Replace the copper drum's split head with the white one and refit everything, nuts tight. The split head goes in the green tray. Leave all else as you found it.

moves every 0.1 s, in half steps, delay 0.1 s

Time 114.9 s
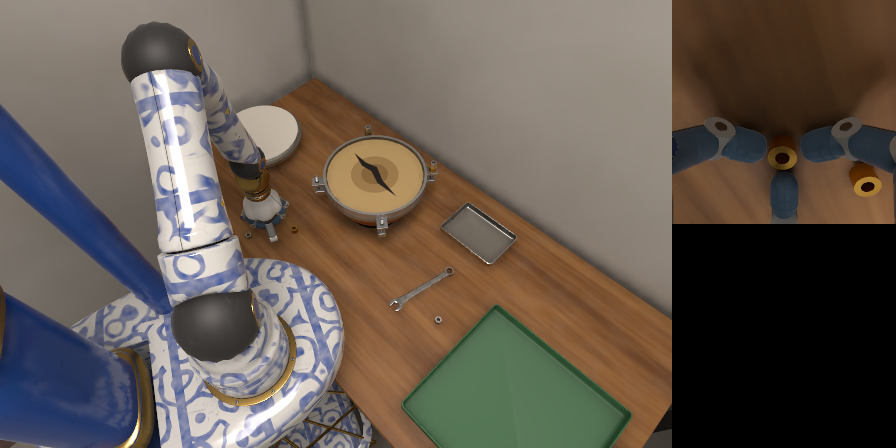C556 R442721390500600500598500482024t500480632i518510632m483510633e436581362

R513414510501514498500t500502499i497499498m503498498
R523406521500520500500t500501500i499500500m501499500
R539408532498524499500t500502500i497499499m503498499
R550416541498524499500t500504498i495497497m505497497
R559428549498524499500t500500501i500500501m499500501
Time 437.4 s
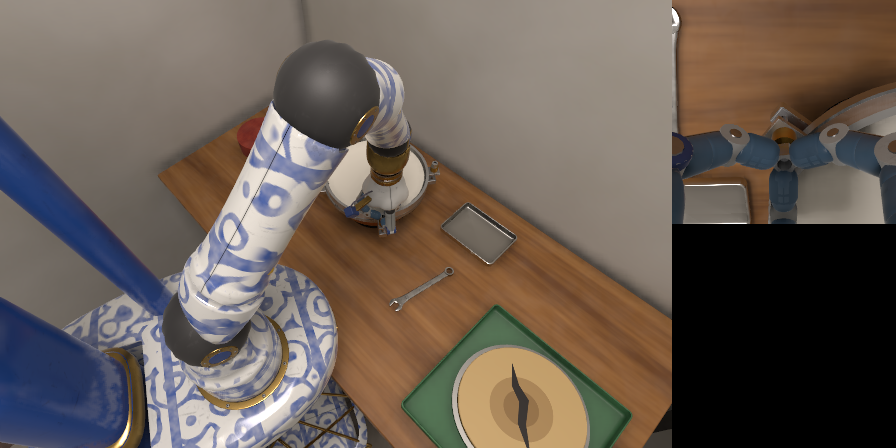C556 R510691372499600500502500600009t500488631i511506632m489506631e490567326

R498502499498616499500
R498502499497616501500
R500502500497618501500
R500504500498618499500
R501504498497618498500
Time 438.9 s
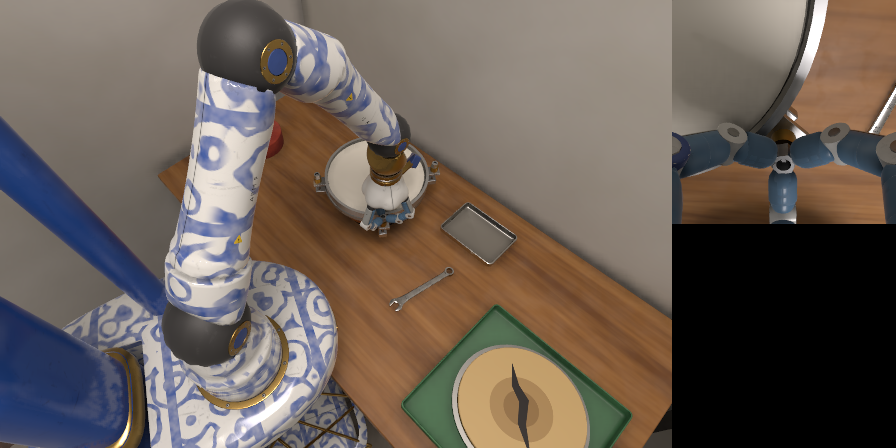C556 R511691372500600500527500404012t500486632i512507632m487506631e472566341

hold
Rm500500499
R500500500500492500500i501500500m501500500
R500500500500450500500t500499501m500501501
R500498500502406501500i502500501
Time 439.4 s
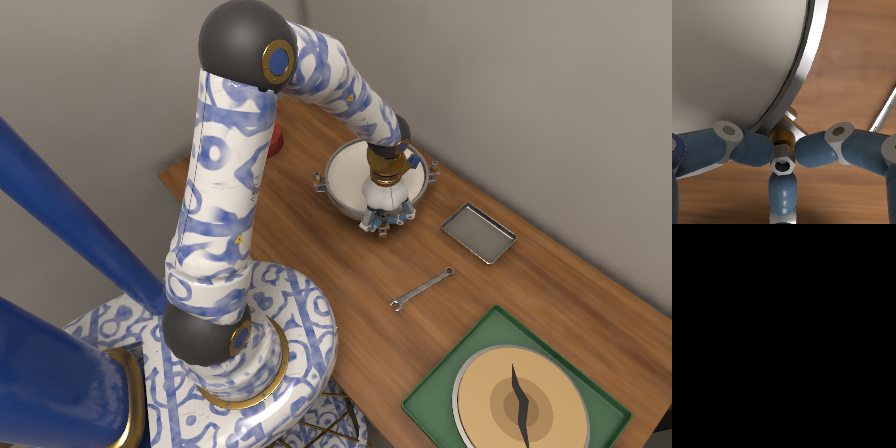C556 R511692372500600500530500405015t500484631i513508632m486507631e472566341

R500498500502386501500m499501501
R500500500502384501500
R500500500502382501500t500499500
R500498500502384501500
R500498500502384501500
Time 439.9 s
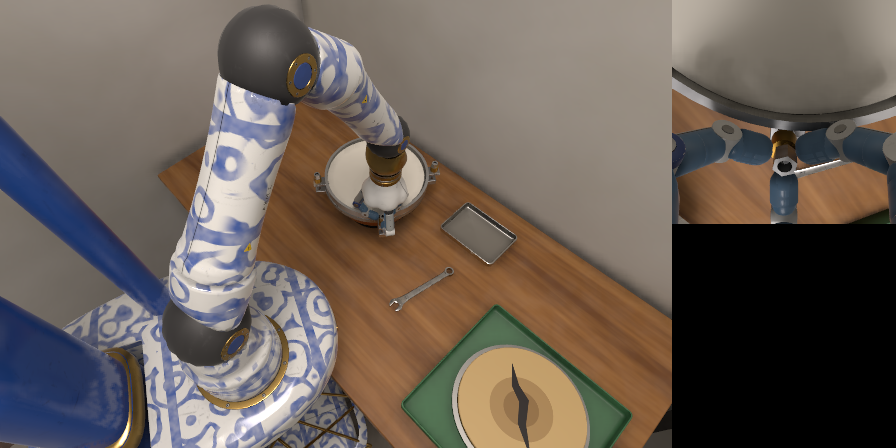C556 R511692372500600500599500487018t500483632i515508633m486508632e480566334

R500498500502384501500
R500500500502384501500
R500500500502384501500
R500498500502382501500
R500498500500384500500
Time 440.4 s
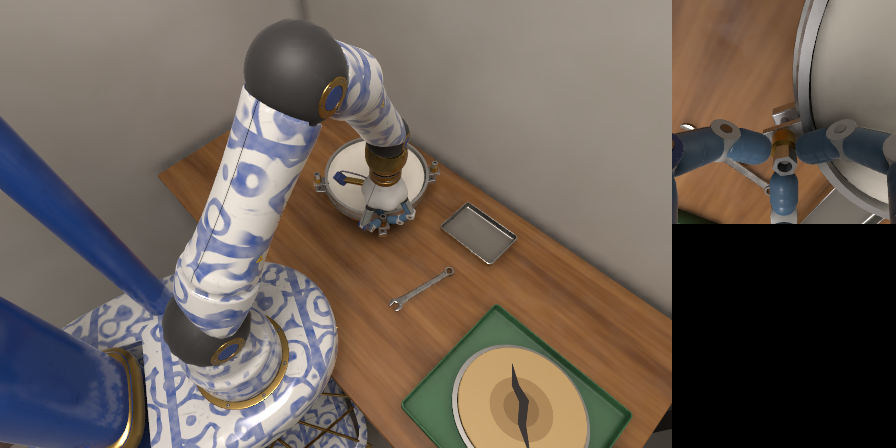C556 R510692372500600500563500577018t500482632i515508633m486508632e486566329

R500500500500384500500
R500500500502382501500
R500498500502384501500
R500498500502384501500
R499500502502384501500
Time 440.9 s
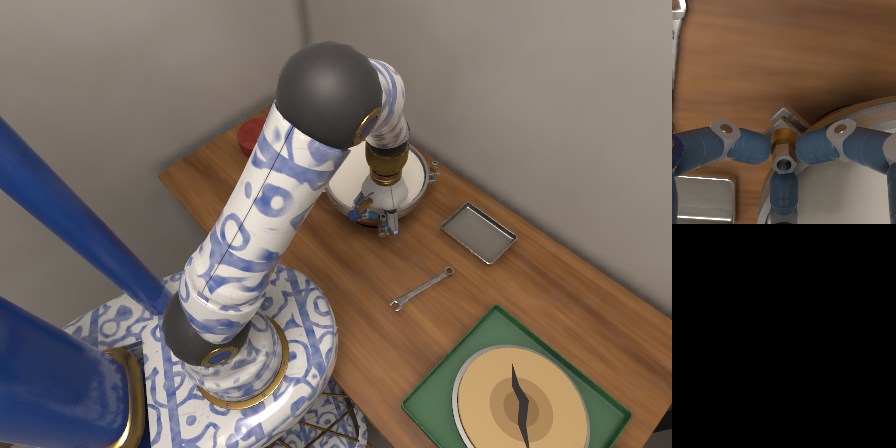C556 R510692372500600500458500591018t500482632i515508633m486508632e493568323

R500500500503382499500e536516470
R500498500503382499500
R500498500503384499500
R500500500501384498500
R500500500501386498500t500503500i497499500m502499500
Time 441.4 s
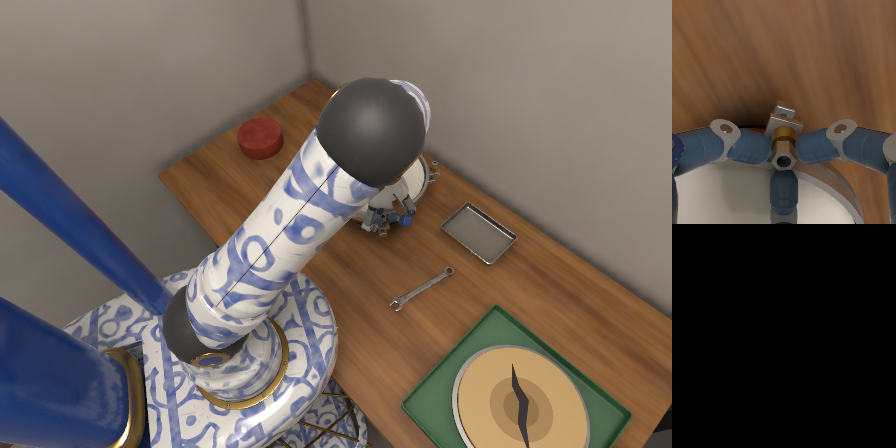C556 R510692372500600500400500502018t500482632i515508633m486508632e503572315

R501498498500400500500t500505500i495498500m504498500
R501498498500420500500t500505500
R500500500503454499500t500504500i495497499m504498500
Rt500500499i498498498m501499499
R500500500500500500500t500502498i496497496m504498497
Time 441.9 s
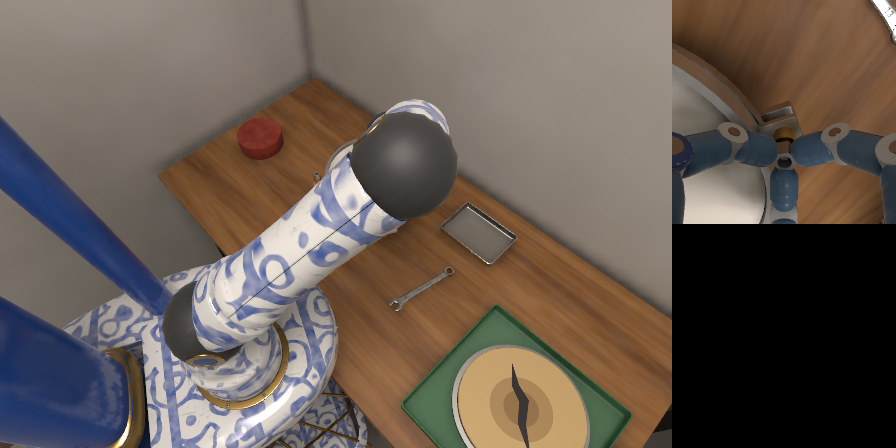C556 R510692372500600500430500428011t500487633i511507633m488507633e509577310

Rt500503497i494496495m506497495
Rt500503498i496497497m504498497
R500498500500508500500
R500500500500550500500
R499500502499594502500
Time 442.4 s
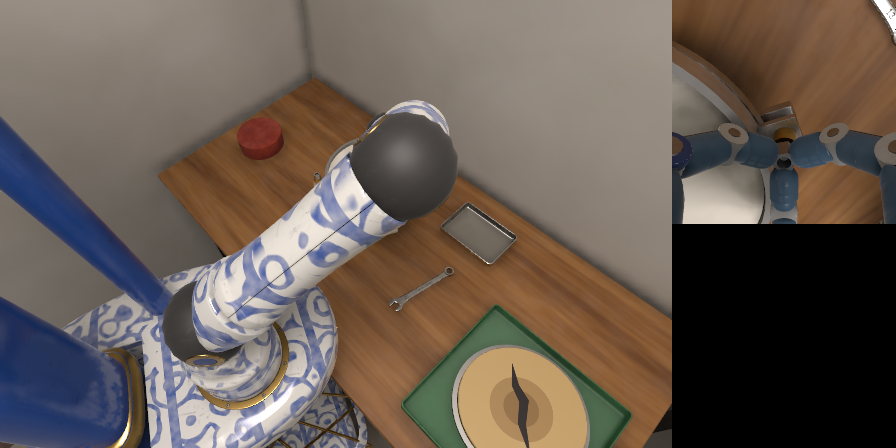C556 R510692372500600500429500430010t500487632i511506632m489507632e509577310

R500500500499612502500i495497497
R500500500497618501500t500503498i494497496m505497497
R500500500497616501500
R500500500497618501500t500504498i494497496
R500500500497616501500
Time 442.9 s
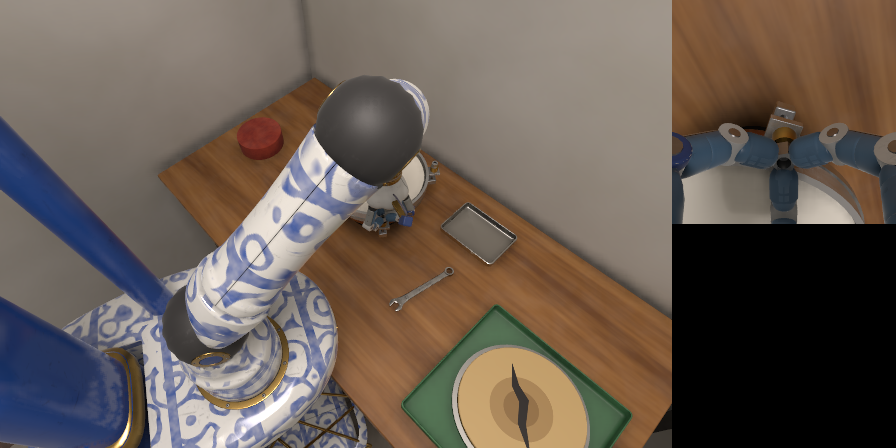C556 R510692372500600500406500534009t500487632i511506632m489506631e499570318

R500502500498618499500m506497496
R498502499498616499500
R498502499499616502500
R498502499499618502500
R498502499497616501500
